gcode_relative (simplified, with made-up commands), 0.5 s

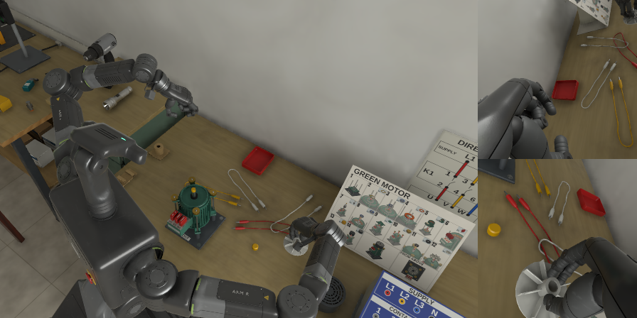R 531 -276 86, 0 0 -100, 27 96 0, 19, tips 15 29 124, 24 63 126, 6 62 125, -10 40 58, -22 41 52. L 420 252 351, -1 0 -100, -82 57 0, 18, tips 17 -24 106, 17 -70 108, 6 -44 74, -10 -40 66, -21 -39 60. Base. Camera -84 -583 1225, 46 48 -75, 76 -65 5

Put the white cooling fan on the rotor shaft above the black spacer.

T1 G91 G1 X-52.0 Y81.2 Z60.9 A-0.1 B-0.1 C0.2 S4.0
T1 M100 (ring) -0.9 0.7 -0.8
T1 M100 (little) -0.3 0.9 -0.7
T2 G91 G1 X-0.2 Y0.3 Z0.0 A0.0 B0.0 C0.0 S17.9
